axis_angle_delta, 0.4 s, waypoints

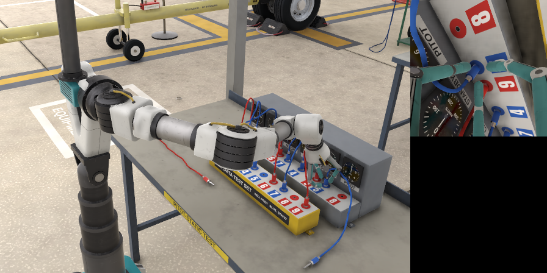R 675 -464 107, 45 5 -89, -54 81 -22, 28, tips 0 -21 199, 18 10 199, -18 10 199. Base. Camera -408 -1311 1020, 49 72 -49, 83 -56 1

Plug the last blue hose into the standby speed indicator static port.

position: -7.6 -5.2 5.0; rotation: 0.04 -0.37 0.93 2.1; gripper: 2.8; thumb: 0.0 0.0 0.0; index: -0.1 0.0 0.0; middle: 0.1 -0.1 0.0
